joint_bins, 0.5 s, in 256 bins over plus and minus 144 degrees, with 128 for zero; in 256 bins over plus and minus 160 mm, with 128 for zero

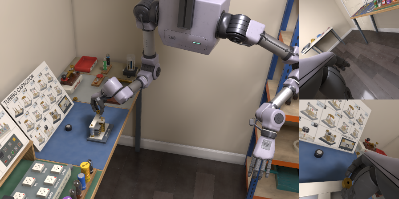R joints -12 -3 109 -40 -108 102, 283 -362 105, 0 0 -100, -35 -94 0, 28, tips 15 26 124, 22 69 125, 5 67 124, -12 43 56, -28 40 51. L joints -46 62 117 12 -31 51, 328 449 126, 0 0 -100, -100 0 0, 96, tips 15 12 123, 26 -105 124, 5 -106 125, -16 -106 122, -40 -102 103. Torso joints 555. Base. Camera 1492 469 1158, -76 -34 -56, -43 90 4

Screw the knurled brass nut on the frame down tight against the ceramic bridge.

124 127 131 127 136 118 79 128 127 129 128 129 128 128 128 129 128 126 135 128 127 133 128 128 128 128 128 128 255 128 128 128 128 128 128 128 128 128 128 128 128 128 128 128 128 128 128 128
